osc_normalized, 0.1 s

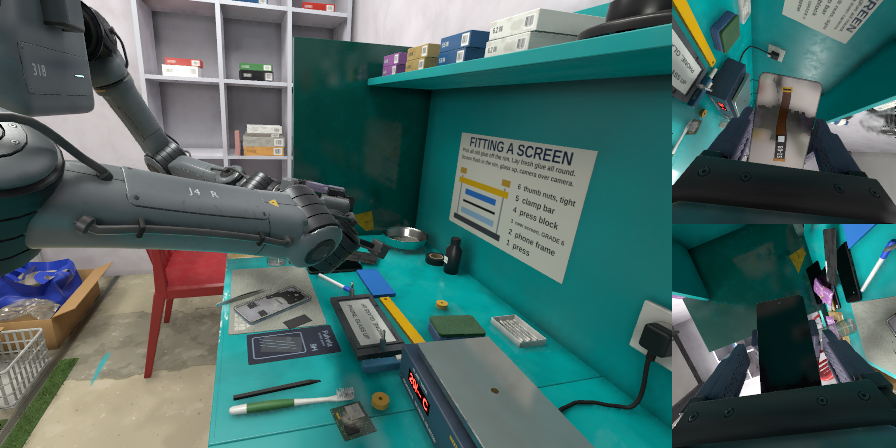R 546 -82 981, 21 97 -12, -18 -8 -98, 90. L 553 -35 976, 70 -71 -6, 18 10 98, 72. Base. Camera 405 -738 1185, 22 92 -31, 98 -21 4

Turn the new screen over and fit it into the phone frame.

[-0.005, 0.005, 0.004, 0.000, 0.000, 0.000, -0.92, 0.000, 0.000, 0.000, 0.000, 0.000, 0.000, -0.32, 0.000, 0.000, 0.000]
